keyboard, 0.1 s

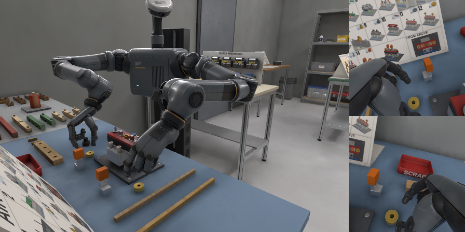R -314 334 720, 24 93 -29, -84 4 -54, 20, tips 17 21 123, 26 72 125, 6 44 75, -13 40 67. L -87 305 516, -26 94 22, 53 -5 84, 38, tips 17 -9 123, 27 -84 125, 6 -44 75, -13 -41 66. Base. Camera 375, 0 30 95, 100 0 0

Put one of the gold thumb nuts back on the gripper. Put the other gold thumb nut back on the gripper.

R> x1 L> d3 f8 s6 i1 q1
